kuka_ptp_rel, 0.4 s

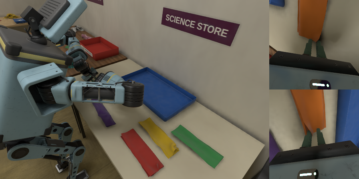R joints 120 48 -114 136 43 -77 10, 435 -188 25, 47 -1 -88, 88 -2 47, 18. L joints 120 21 -112 128 49 -82 22, 421 57 25, 46 -2 -89, -89 4 -46, 16. Torso joints 368. Base. Camera -14 -845 714, 54 58 -62, 74 -67 2

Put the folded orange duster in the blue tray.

R: PTP_REL {A1 -0.12, A2 0.16, A3 -0.03, A4 0.58, A5 -0.24, A6 -0.34, A7 0.31}
R: GRIP(21.8)
L: PTP_REL {A1 -0.18, A2 -0.12, A3 0.09, A4 0.40, A5 -0.04, A6 -0.65, A7 0.84}
L: GRIP(19.6)
